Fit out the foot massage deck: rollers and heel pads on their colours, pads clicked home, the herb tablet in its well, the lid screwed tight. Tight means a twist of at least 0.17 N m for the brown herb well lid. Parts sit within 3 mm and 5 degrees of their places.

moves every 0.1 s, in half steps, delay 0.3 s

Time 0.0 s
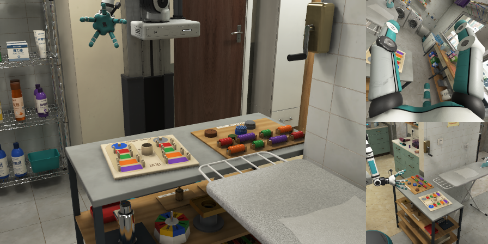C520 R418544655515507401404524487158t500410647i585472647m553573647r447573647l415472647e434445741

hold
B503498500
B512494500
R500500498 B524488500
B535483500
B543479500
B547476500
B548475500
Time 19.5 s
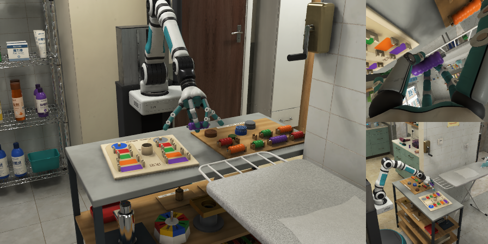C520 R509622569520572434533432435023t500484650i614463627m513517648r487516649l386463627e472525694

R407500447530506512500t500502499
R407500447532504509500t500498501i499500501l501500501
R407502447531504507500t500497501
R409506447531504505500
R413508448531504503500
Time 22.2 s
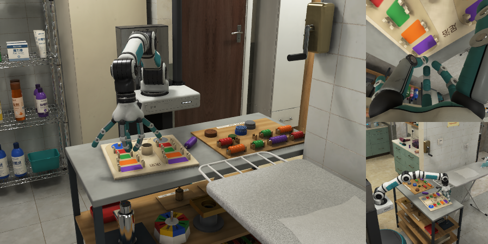C520 R457627540504598482537482409016t500487646i611464631m510513647r490514647l389464631e460556653

R553482559471480508500t500492500r495507500
R558488564473480508500i501500499
R558492566479478507500
R556494564487478508500
R556496560495478507500
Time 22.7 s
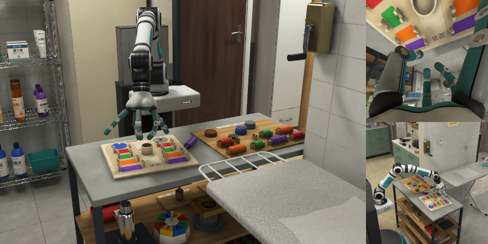C520 R469622552502591458554464424039t500472647i612463629m516522646r484522647l388463629e465534675

R556500560501478506500
R556502560503478504500
R558502560509478505500
R558504560517478504500
R555508558523478505500
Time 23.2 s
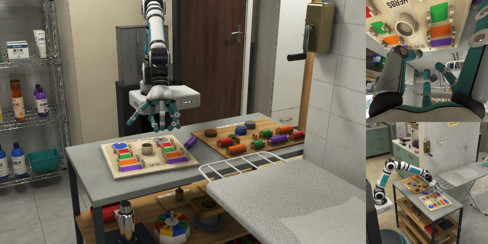C520 R483622567505588453569463438041t500471647i613463629m517523646r483523647l387463629e468527688

R555512556527476506500
R555516556529476506500
R553520555531476505500
R545526546529478506500
R536532537527480506500
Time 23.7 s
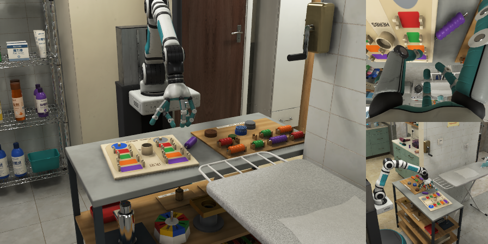C520 R498624583508595471583477449041t500471647i613463629m517523646r483523647l387463629e471525693

R522530523521486505500
R510522511514492502500
R501510504
R498502500502498500500
hold
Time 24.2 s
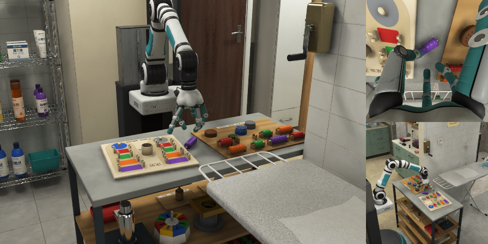C520 R508633593506600497591493460041t500471647i613463629m517523646r483523647l387463629e476530685

hold
hold
hold
R496500501
hold
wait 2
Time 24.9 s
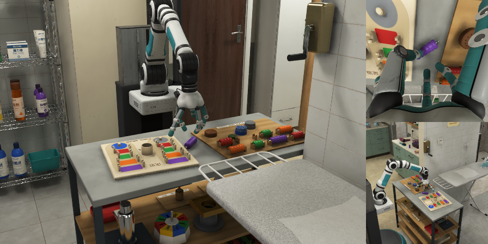C520 R508633593506600498592493461041t500471647i613463629m517523646r483523647l387463629e476530684

R496524503
R496552503
R496558503
R498546500
R498532500498502498500
R498518502
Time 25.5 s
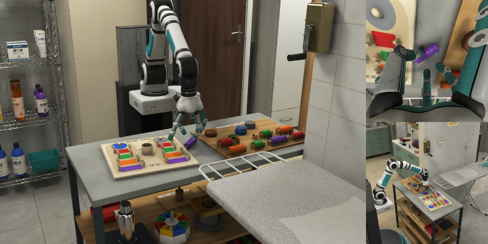C520 R508639593506600498592494461041t500471647i613463629m517523646r483523647l387463629e477531682

R498508502
hold
hold
hold
Rt500504501i501500499m498497500r502497500l499500499
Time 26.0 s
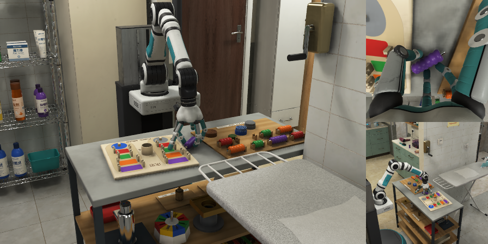C520 R508647593507600497591493460041t500471647i613463629m517523646r483523647l387463629e478533679

hold
Rt500505501i500500499l500500499
Rt500505500m498497500r502497500
Rt500505500i499500501m498497500r502497500l501500501
Rt500505500m498497500r502497500
Rt500505500m498497500r502497500
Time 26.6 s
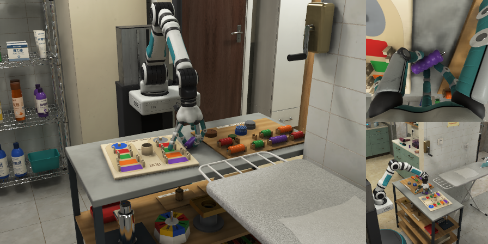C520 R508647593507600497591493460032t500477648i612464629m515520647r485520647l389464629e478533679

Rt500506499r503498500
Rt500506499m498498500r503498500
Rt500506499
Rt500506499m498497500r501497500
Rt500506499r500496500
R498498502
R498492502
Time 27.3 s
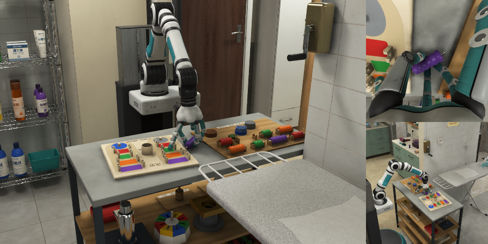C520 R508647593507600497591493460029t500480650i612463629m514520648r487520649l388463629e478533679

R498482500
R498464500
R496446499498502500500
R486434488490506498500
R472434476481512495500
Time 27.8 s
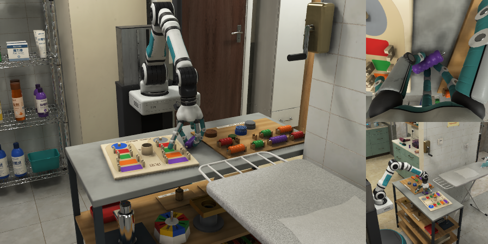C520 R508644593507600497591493460030t500480651i612463629m513520649r486520650l388463629e477532681

R458442464475520494500
R449456455473524494500
R444466448473524494500
R441474446473524494500
R441480446473526496500
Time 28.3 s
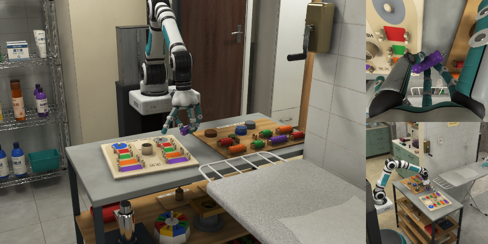C520 R501629586509598481586483452030t500480651i612463629m513520649r486520650l388463629e472527689

R441484446477526495500
R441488442485524494500
R440490440493524495500
R440494440497524494500
R441496442501524494500
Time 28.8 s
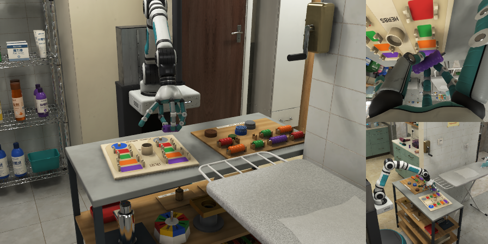C520 R486623571506591458572467439030t500480651i612463629m513520649r486520650l388463629e468527689

R441498442507524495500
R440500440515522494500
R440506440521522493500
R443510442525522492500
R452514451527520492500
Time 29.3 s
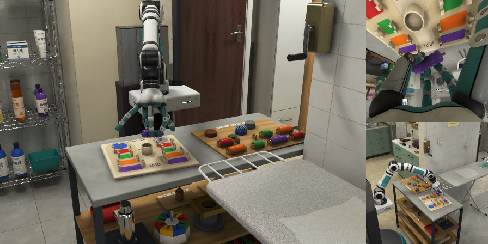C520 R470622554502592460555466424030t500480651i612463629m513520649r486520650l388463629e465535674

R459516458525518492500
R471516470519514493500
R483514484514508496500
R493508495506504497500
R500502500502502500500
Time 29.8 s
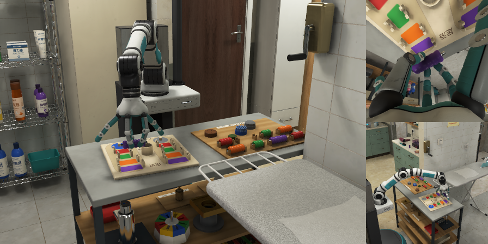C520 R457627541504598482537482409030t500480651i612463629m513520649r486520650l388463629e459556652

hold
hold
hold
hold
hold
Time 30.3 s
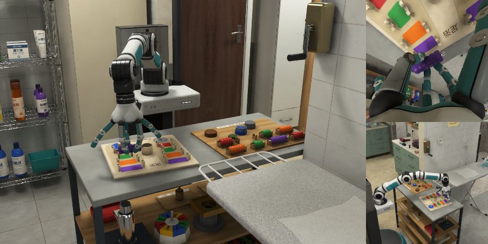C520 R456629540505599487534486407030t500480651i612463629m513520649r486520650l388463629e459561650

R501496504
hold
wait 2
R501522504498498500500
R503544504
R502550502500498500500
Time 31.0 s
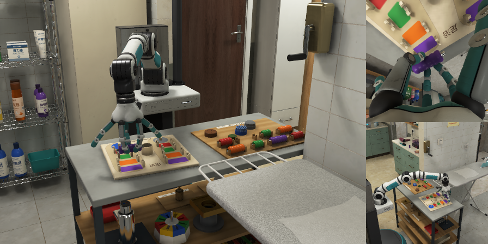C520 R456629540505599487535486407030t500480651i612463629m513520649r486520650l388463629e459560650

R500540502
R498530502
R498520502
R500514502
R500510502
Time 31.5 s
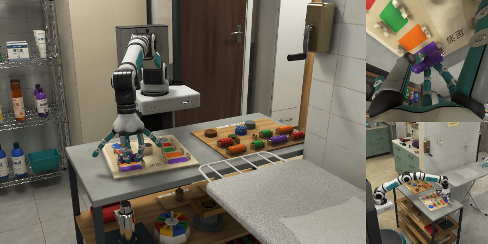C520 R456639540505599487536486408030t500480651i612463629m513520649r486520650l388463629e459561649

hold
hold
hold
Rm499498499r500498499
Rt500499500m499500500r500499500
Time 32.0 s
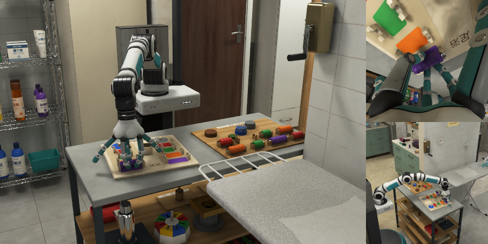C520 R456643540505599487536486408030t500480651i612463629m513520649r486520650l388463629e459562649

R502496502m501500500r500501500
R502494500t500499500m501501500r499501500
R500486500
R500476502t500499500m501501500r499501500
R507456505496500501500t500496498m503504499r497504499
R518442509492500501500t500493496m504504498r497503498
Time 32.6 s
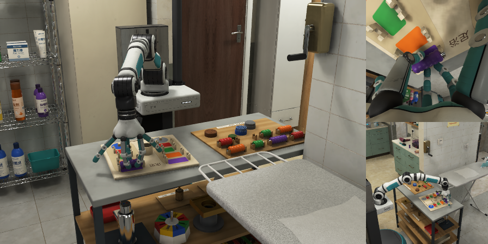C520 R456642540505599487536486408033t500478651i612463629m514522649r485521650l388463629e459562649

R544444522484500500500m505504498r497504498l499500500
R570458532478500501500t500496498i501500500
R587468541472498500500m502501499r499501499
R593476543469498499500t500500499m500499499r500499499
R596482544469498495500m499498499r501498499
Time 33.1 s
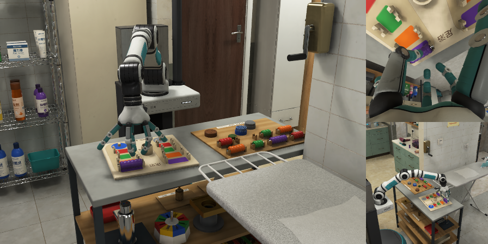C520 R465630543504597476536476410045t500471647i613463629m518526647r482525648l386463628e463549658

R596488544469498493500m498498500
R596490544468498491500m498498500
R596490544470496488500r501499500
R595492542470496486500
R595494542471494484500
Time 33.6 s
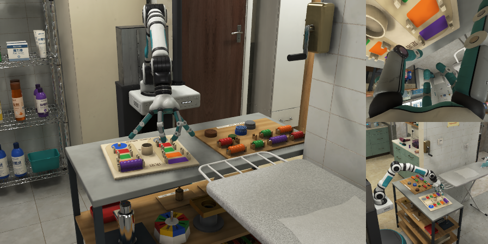C520 R491625554509586449536450421043t500471646i613463629m517524646r483524647l387463629e471532679

R595496542480494485500
R595496540490494485500
R597494540498492486500
R597496540502492488500
R597498540504492489500
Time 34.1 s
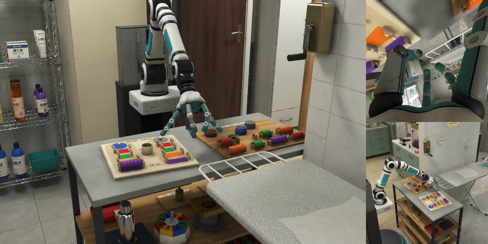C520 R517624564521571433531430435041t500471646i613463629m517523646r483523647l387463629e476527689

R597498540504494489500
R597498540511494492500
R597498540518492497500
R597500538525494502500
R597500538529494508500
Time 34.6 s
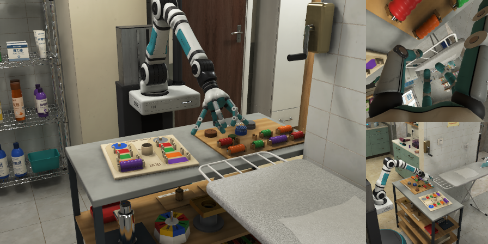C520 R544623575532572438528430434041t500471646i613463629m517523646r483523647l387463629e482528691

R597502538530494512500
R597504538530496514500
R597506538529498516500
R596508536527498518500
R588512533525498520500
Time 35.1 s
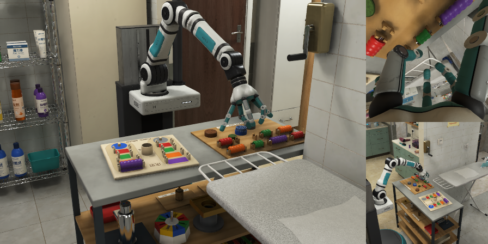C520 R571625585528587460536452420041t500471646i613463629m517523646r483523647l387463629e494534686

R575514529523498521500
R552514521517500518500
R528514512510500511500
R509508505505500505500
R500502502
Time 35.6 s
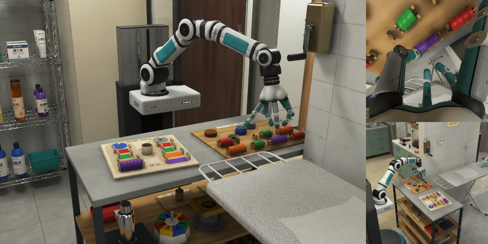C520 R592629594511598481543478413041t500471646i613463629m517523646r483523647l387463629e513552677

hold
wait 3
R496498499
R494498499
hold
R496496501
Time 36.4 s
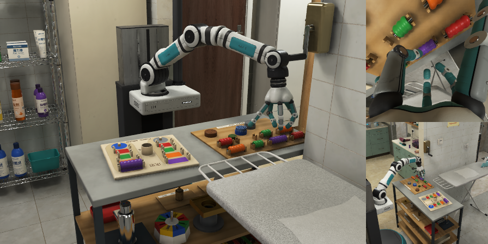C520 R594631595508598483544481412041t500471646i613463629m517523646r483523647l387463629e515555675

hold
hold
R498524500
R498550500
R498556500
R498544500500498498500
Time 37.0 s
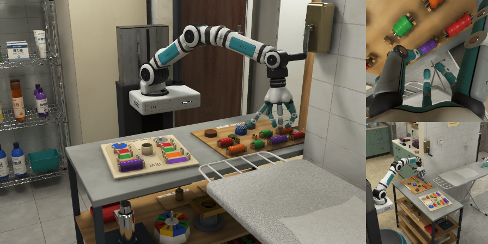C520 R593631594508598483544481412041t500471646i613463629m517523646r483523647l387463629e515555675

R496530503
R496518501
hold
R498502500
hold
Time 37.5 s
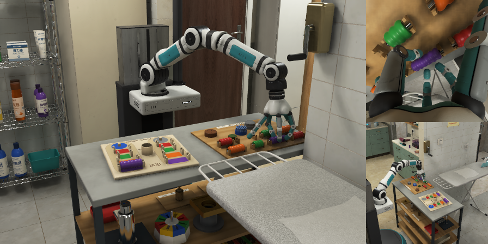C520 R593643594509598483545481413041t500471646i613463629m517523646r483523647l387463629e516557674

hold
Rt500505501i502499498m498497500r502497500l498499498
hold
Rt500505501i502499498l498499498
Rt500505500i502499497m498497500r502497500l498499497
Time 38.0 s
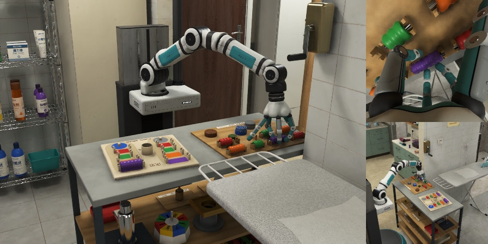C520 R593644594509598483545481413040t500472647i613463629m516523646r484523647l387463629e516558674

Rt500505500i502499497m498497500l498499497
Rt500505500i502499497r502497500
Rt500506500i503499497m498497500r502497500l497500497
Ri503500497r502497500l497500497
Rt500506499m499497500r502497500
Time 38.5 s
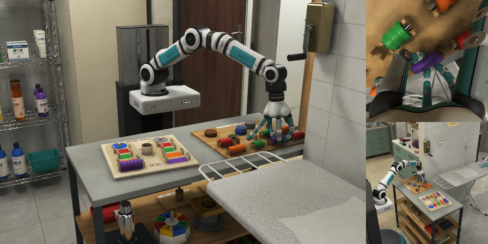C520 R593644594509598483545481413030t500478649i613463629m514519647r486519647l387463629e516558674

Rt500506499i502499497
Ri500500499m499496500r501497500
Rt500506499i499500501
R498498500
R498490500
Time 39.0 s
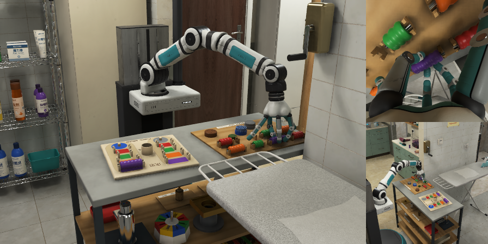C520 R593644594509598483545481413029t500479651i614463627m514519648r487519649l387464629e516558674

R496476501
R492452499498500498500
R483432496495502495500
R453432485488502486500
R421442471479500479500
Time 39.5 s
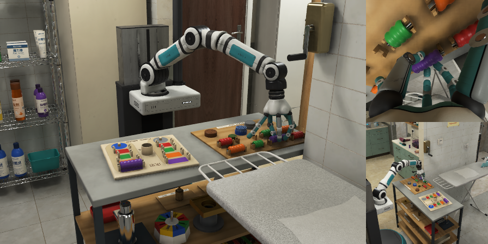C520 R593639594509598482545480413029t500479651i615463627m514519649r487519649l387464629e515556675

R400456467474502476500
R396468465472502476500
R395478463468504478500
R393484462467504483500
R393488462468504487500
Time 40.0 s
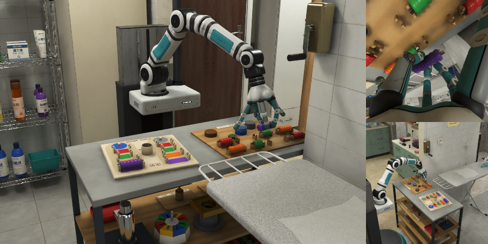C520 R574626586526590464537456418029t500479651i615463627m514519649r487519649l387464629e497536684

R393490462470506490500
R395492461482508499500
R395494459495508509500
R396494457509508517500
R396496455521506521500
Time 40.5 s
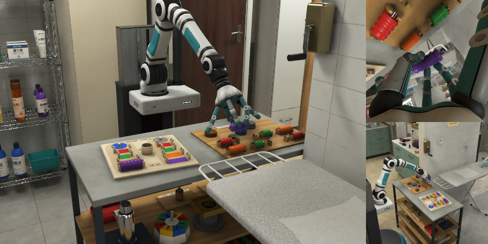C520 R546622575533574441528433431029t500479651i615463627m514519649r487519649l387464629e482528691

R396498455529506520500
R396502457531506520500
R396504457533506517500
R398508457535504515500
R407514459534504513500
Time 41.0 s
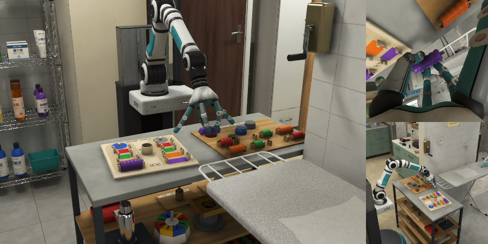C520 R518623564516588456534453419029t500479651i615463627m514519649r487519649l387464629e478531682

R422520467534504509500
R448520479525502506500
R473518492517500504500
R490508500
hold
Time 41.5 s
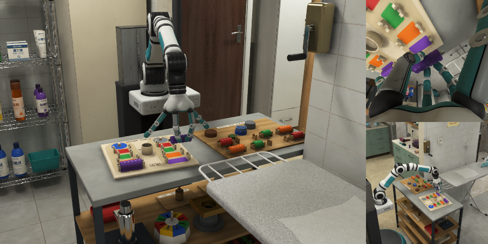C520 R496628555506598484535483408029t500479651i615463627m514519649r487519649l387464629e474545663

hold
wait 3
R500498502
R502498502
hold
hold
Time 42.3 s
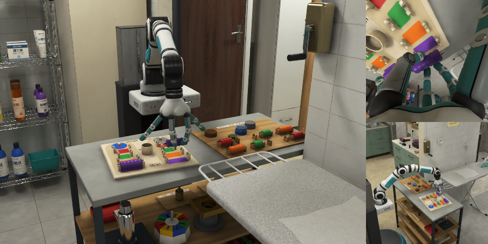C520 R495629554505599487535486407029t500479651i615463627m514519649r487519649l387464629e474547661

hold
R498522500500502500500
R500544500500502498500
R500550500
R498538500
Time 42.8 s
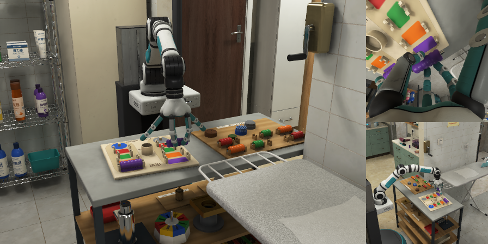C520 R495630554505599487534486407029t500479651i615463627m514519649r487519649l387464629e475547661

R498530502500500500500
R498524502
R500516502
R500508502
hold
